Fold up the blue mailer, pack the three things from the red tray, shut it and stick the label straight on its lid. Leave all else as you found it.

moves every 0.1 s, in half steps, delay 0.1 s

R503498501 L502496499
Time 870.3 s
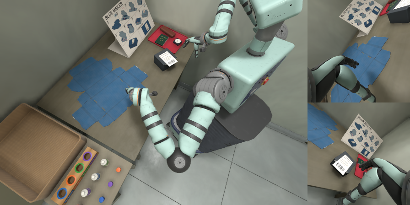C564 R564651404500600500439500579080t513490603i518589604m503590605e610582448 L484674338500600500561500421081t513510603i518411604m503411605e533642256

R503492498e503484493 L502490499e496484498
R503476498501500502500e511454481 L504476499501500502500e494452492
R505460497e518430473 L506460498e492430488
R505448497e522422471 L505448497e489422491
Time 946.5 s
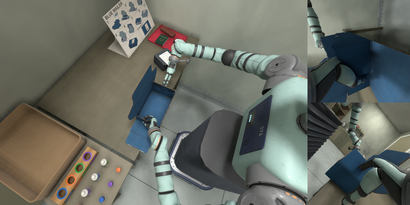C564 R532679368482591463461459418080t513490603i518586605m504585605e615645386 L499697312431564535455500411000t511468604i517458605m503457604e530658206

R480522456496500501500
R483526461t500507501m500498500
R486526468503500501500t500505501i500497500m500498500
R488524474506500498500t500506501i500494500m500495500
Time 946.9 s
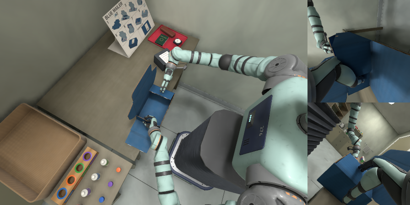C564 R527684359482590461461457419077t513494604i518585606m504583605e612649381 L499697312431564535455500411000t511468604i517458605m503457604e530658206

R491524479513500494500t500502500i500497500m500495500
R494524484518500491500t500504500i500495499m500495500
R496522491521500491500t500507499m500495500
R498520497522500490500t500507499i500502500m500500501
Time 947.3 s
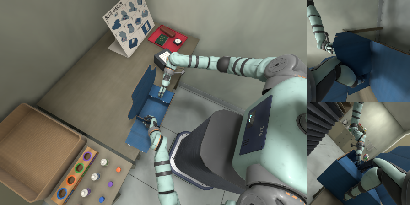C564 R526690355486594470459467415065t513500605i517578605m504578605e610649380 L499697312431564535455500411000t511468604i517458605m503457604e530658206

R500520500519500489500t500509499m500502500
R502520503516500492500t500501500i500495500m500498500
R502510503511500495500t500502500i500490500m500495500
Rt500502500i500490500m500494500
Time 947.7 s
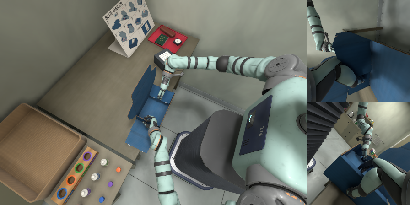C564 R526694356492598483458481411058t513507605i517578606m504578605e608648381 L499697312431564535455500411000t511468604i517458605m503457604e530658206

R500498500t500504500i500492500m500495500
Rt500504500i500493500m500495500
Rt500504500i500493500m500495500
Rt500504500i500493500m500495500
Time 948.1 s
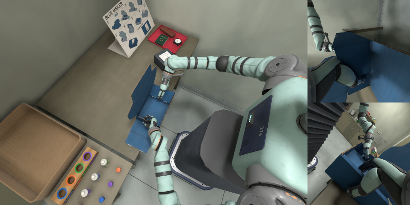C564 R526695356492598484458482411049t513510605i518571605m504572605e608648381 L499697312431564535455500411000t511468604i517458605m503457604e530658206

Rt500505500
Ri500494500
Rt500506499m500497499
Rt500507499i500494499m500497499
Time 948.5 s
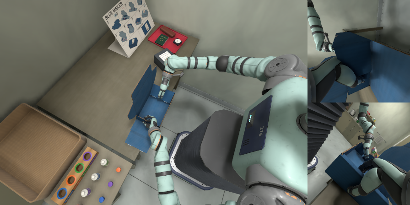C564 R526695356492598484458482411044t513511605i518568606m504569605e608648381 L499697312431564535455500411000t511468604i517458605m503457604e530658206

Rt500508499i500493499m500496500
Rt500510499i500492499m500496500
Rt500510499i500492499m500496500
Rt500511499m500496500
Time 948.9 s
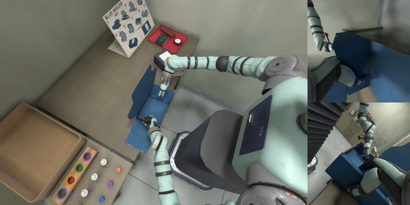C564 R526695356492598484457482411039t513513604i518564605m504565605e608648381 L499697312431564535455500411000t511468604i517458605m503457604e530658206

Rt500508499i500496500m500498500
Rt500505499i500498500
Rt500503500i500499500
R499500496504500499500t500506499i500498499 Lt506470484i498522488m501507496
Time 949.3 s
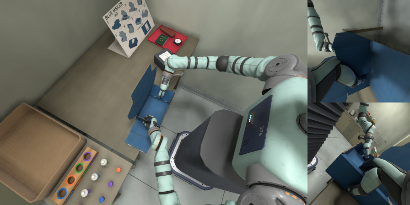C564 R526695356492598484457482411037t513513604i518563605m504564605e608648381 L499697312431564535455500411000t511468604i517458605m503457604e530658206

R501504497516500499500t500512498i499495499 Lt507468482i498523487m501508495
R501508497527500497500t501516497i499494499m500498499 L499510496t507467481i498524486
R501510497530500494500m500497499 L499506496
R501510497529500497500t501517497i500492499m500495499 L499500496
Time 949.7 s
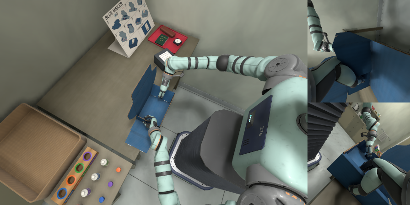C564 R526696357494600498457495410031t513517604i517560604m504562604e608647382 L499697312431564535455500411000t511468604i517459605m501458604e530658206

R503508498524498511500t501517496i500491498m500495499 L498496497
R506506498520498523500t502519495i500488497m500493499 L499494498
R509504499516498528500t502518495i500488497m500493499 L502494499
R510504501514498529500t502518494i500487496m500494499
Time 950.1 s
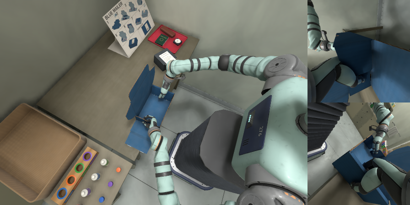C564 R527697357484598515457507410018t513525603i517556604m504556604e614649382 L499696312430562535455500411000t512468604i517458605m501458604e531658205

R508506502513498530500t502519493i500486496m500494498
R509506503510498529500t503520492i499485495m500493498
R509506503509498528500t503520492i499485495
R508504504507498524500t503520492i499485495m500494498
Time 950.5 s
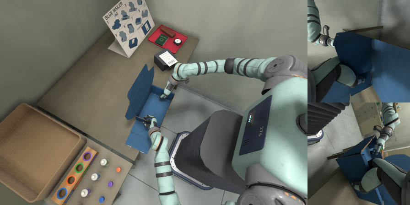C564 R527698358463590522457505410009t513529602i517551603m504552603e624653379 L499696312430562535455500411000t512468604i517458605m501458604e531658205

R508504504503500515500t504520492m500494498
R505502504499500506500t504519492i500486495m500494498
R502502503497500502500t504520492i499484494m500492498
R502502503497500502500t504521490i499482493m501491497
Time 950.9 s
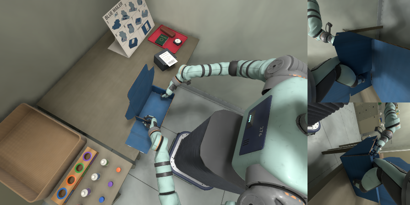C564 R528698359454586523457501410004t513533601i518549604m503550603e628654378 L499696311430562535455500411000t512468604i517458605m501458604e531658205

Rt504523489i499481492m501489496
R502500503t506525487i502480491 Lt505467481
Rt506523488i501481491
Rt504521490i499483492
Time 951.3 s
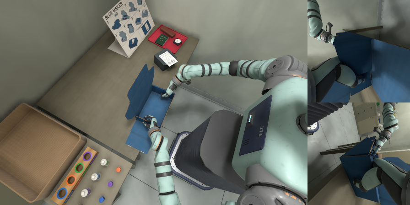C564 R528698359453586522457500410003t512533602i518548604m504549604e628654378 L499696312430562535455500411000t512468604i517458605m501458604e531658205

R503502501t504519492i499485494m500491496
R503504501t503517493i496487494m499492496
R503510501t502515494i495489496m499494497
R504516502t502513495i497490496
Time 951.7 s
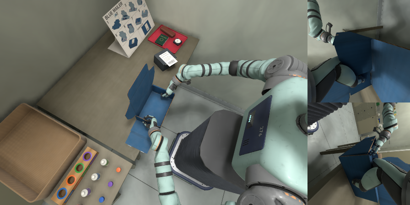C564 R528698359453586522457500410004t513532603i518548604m503548604e628654378 L499696312430562535455500411000t511468604i517458605m501458604e531658205

R501518502t503512496i499491497
R501522502t504512496m501494497
R502522503t505514495
R502522503t503515494i500490496m500497499
